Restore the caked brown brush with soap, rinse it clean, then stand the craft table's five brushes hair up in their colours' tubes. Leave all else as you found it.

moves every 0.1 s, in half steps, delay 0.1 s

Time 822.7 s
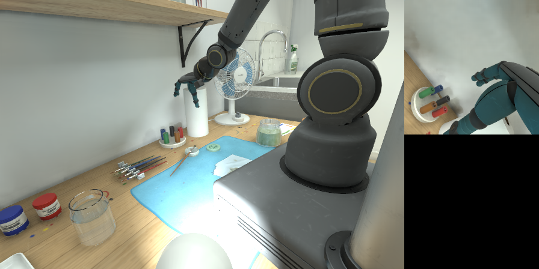C523 R481537416485592536424466556081t513490603i518589604m503590605e546453337

hold
hold
hold
hold
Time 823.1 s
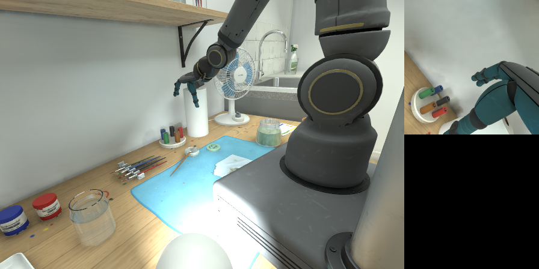C523 R481537416485592537424466556081t513490603i518589604m503590605e546453337

hold
hold
Ri501500500
Rm501500500
Ri502500500m502500500
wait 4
Ri500499500
R498504502500498500500t500506501i500491501m500494500
R494510501500496498500t500511501i500486501m500488500
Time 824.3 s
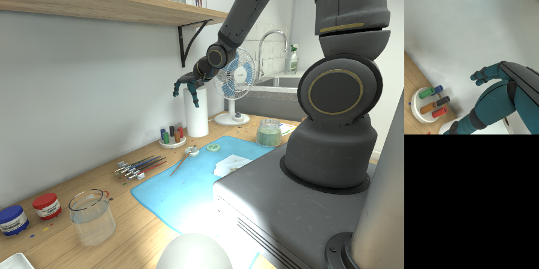C523 R481537416485592537424466555081t513491604i520585605m505588605e546453337

R486522496499494496500t500512501i500487500m500488500
R479536489495490493500t500512500i500488500m500488500
R475554480491486491500t500511500i500488500m500488500
R472568471489482490500t500512500i500488500m500488500
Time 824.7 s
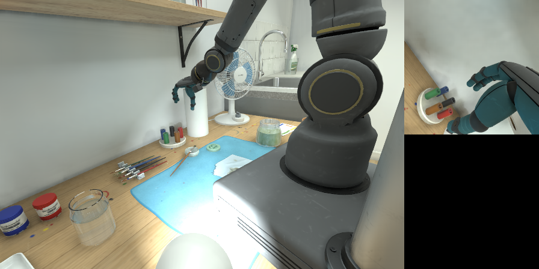C523 R478543414487593534420470552051t513506605i520568605m505572605e542454340

R473578463486482488500t500512500i500488500m500488500
R478580460484482487500t500511500i500488500m500488500
R485574465482482487500t500510500i500495500m500488500
R492564474483484489500t500509500i500495500m500495500
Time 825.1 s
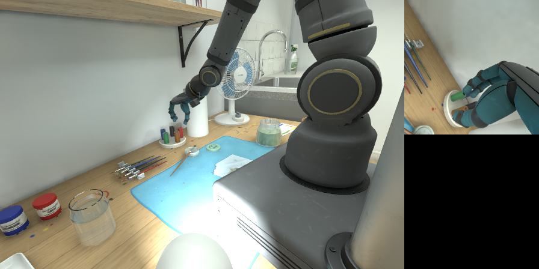C523 R474557407491597524413481545024t513520605i520555605m505557606e535457346

R496548485487488492500t500504500m500496500
R497532491t500502500i500499500m500499500
R499516496t500507498i500496499m500494499
Rt500502500i500499500m500499500
